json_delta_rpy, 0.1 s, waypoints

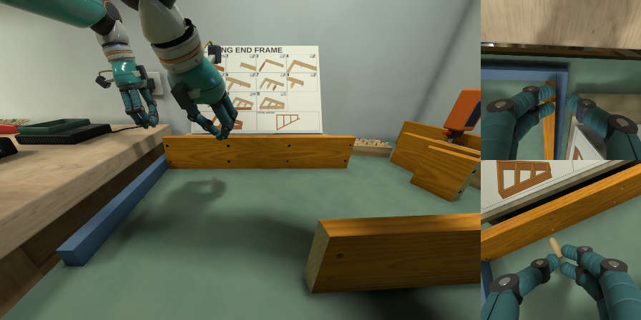R 535 48 147, 57 -19 -80, -37 -93 -5, 0, tips 0 -10 145, 12 8 147, -12 6 146. L 661 257 142, 6 -19 -98, 100 1 5, 13, tips 0 15 146, 12 -15 147, -12 -15 147. Base. Head 0 25. Camera 198 0 233, 91 0 -42, 0 -100 0

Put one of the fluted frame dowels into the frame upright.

{"right": {"position": {"x": 8.5, "y": 60.9, "z": -22.5}, "rotation": {"roll": 8.4, "pitch": -6.6, "yaw": -3.8}, "thumb": {"thumb_x": 0.0, "thumb_y": 2.3, "thumb_z": -0.9}, "index": {"index_x": 0.0, "index_y": -3.7, "index_z": -1.3}, "middle": {"middle_x": 0.0, "middle_y": -0.7, "middle_z": 0.1}}, "left": {"position": {"x": -0.1, "y": 0.4, "z": 0.2}, "thumb": {"thumb_x": 0.0, "thumb_y": 0.2, "thumb_z": -0.4}, "index": {"index_x": 0.0, "index_y": -0.4, "index_z": 0.1}, "middle": {"middle_x": 0.0, "middle_y": -0.4, "middle_z": 0.1}}, "base": {"forward": -0.2, "left": 0.4, "turn_left": 0.0}, "head": {"pan": -0.1, "tilt": -0.3}}
